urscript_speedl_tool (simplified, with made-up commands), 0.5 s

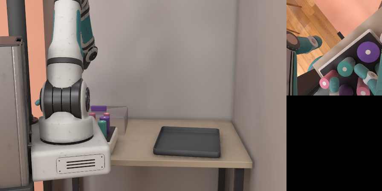R -345 388 1586, -51 85 8, 84 52 -16, 71, tips 0 -43 147, 109 -36 133, 26 35 147, -25 35 147, -113 -37 129. Base. Camera 554, 0 22 98, 100 0 0

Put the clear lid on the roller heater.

speedl(in_tool([0.162, 0.046, -0.052, -0.25, -0.12, -1.14]), a=5)
rq_move(172)
set_thumb([0.000, 0.022, 0.000])
set_index([0.000, 0.000, 0.000])
set_middle([-0.013, -0.019, 0.000])
set_ring([0.013, -0.019, 0.000])
set_little([0.000, 0.000, 0.000])
set_base([0.000, 0.000, 0.000])
